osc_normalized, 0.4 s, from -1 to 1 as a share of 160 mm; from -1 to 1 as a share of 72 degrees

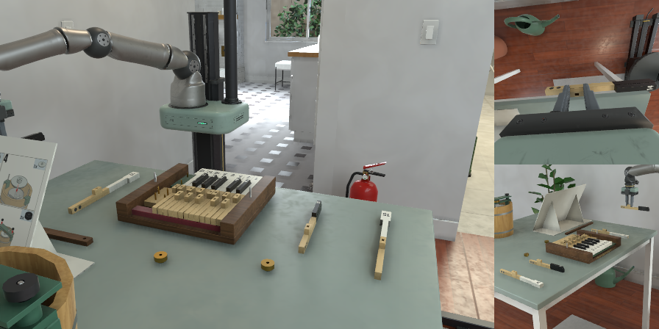R 723 -246 121, -1 0 -100, -100 0 1, 25. Base. Camera 1493 834 464, -87 -34 -34, -37 93 0

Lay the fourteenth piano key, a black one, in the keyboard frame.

[0.000, 0.000, 0.000, 0.000, 0.000, 0.000, 0.76, 0.000, 0.319, 0.000]
